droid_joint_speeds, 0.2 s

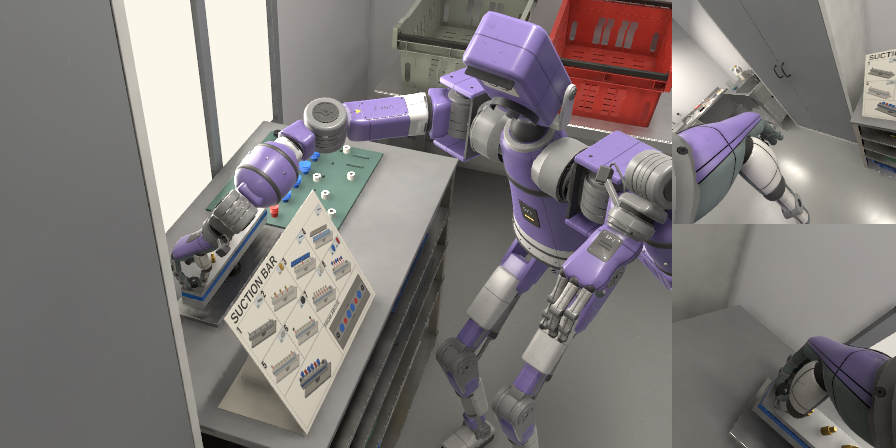R joints 120 34 -110 55 64 -64 82, 703 -352 887, 1 0 -100, 66 -76 1, 15, tips 13 31 124, 23 58 125, 7 66 125, -10 43 56. L joints 113 69 -26 103 80 -115 23, 434 389 1221, 0 0 -100, -100 0 0, 96, tips 15 12 123, 21 -106 124, 4 -106 125, -13 -107 122. Torso joints 394. Base. Camera 1219 835 2033, -48 -63 -62, -79 61 0

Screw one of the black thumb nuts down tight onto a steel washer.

[0.00, -0.01, 0.00, 0.00, -0.01, 0.02, -0.01, 1.00, 0.000, 0.000, 0.000, 0.000, 0.000, 0.000, 0.000, 0.000, 0.000, 0.000, 0.000, 0.000, 0.00, 0.00, 0.00, 0.00, 0.00, 0.00, 0.00, 0.00, 0.000, 0.000, 0.000, 0.000, 0.000, 0.000, 0.000, 0.000, 0.000, 0.000, 0.000, 0.000, 0.000, 0.000, 0.000, 0.00]
